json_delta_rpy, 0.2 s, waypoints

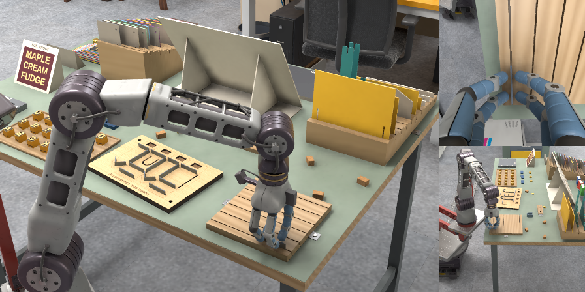R 724 -275 878, -1 0 -100, 90 44 -1, 10, tips 18 -13 146, 18 13 147, -18 13 146, -18 -13 147. Base. Camera 124 -1143 1758, 41 75 -53, 87 -50 -3

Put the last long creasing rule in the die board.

{"arm": {"position": {"x": 0.0, "y": 0.0, "z": -6.0}, "rotation": {"roll": 0.0, "pitch": -0.1, "yaw": 0.1}, "grip": 0.07, "thumb": {"thumb_x": 0.0, "thumb_y": 0.4, "thumb_z": 0.0}, "index": {"index_x": 0.0, "index_y": -2.0, "index_z": 0.0}, "middle": {"middle_x": 0.0, "middle_y": -0.6, "middle_z": 0.0}, "ring": {"ring_x": 0.0, "ring_y": 2.0, "ring_z": 0.0}}, "base": {"forward": -0.1, "left": 0.2, "turn_left": 0.0}}
